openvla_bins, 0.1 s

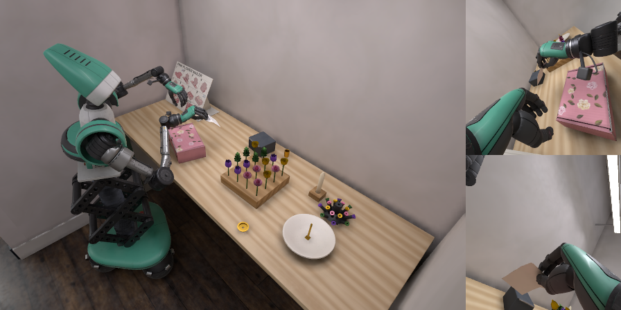R -154 -215 1526, 84 24 48, 45 -80 -39, 0, tips 15 40 124, 22 52 125, 4 51 126, -12 47 121, -28 49 109. L -323 -304 1651, 16 80 57, -87 -16 47, 30, tips 15 -24 125, 21 -69 126, 4 -69 125, -12 -70 122, -28 -72 109. Base. Camera 1026, -1 -77 -64

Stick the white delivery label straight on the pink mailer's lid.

110 124 133 128 130 129 1 128 128 128 128 128 128 128 128 128 128 128 128 128 128 128 128 128 128 128 128 128 79 128 128 128 128 128 128 128 128 128 128 128 128 128 128 128 128 128 128
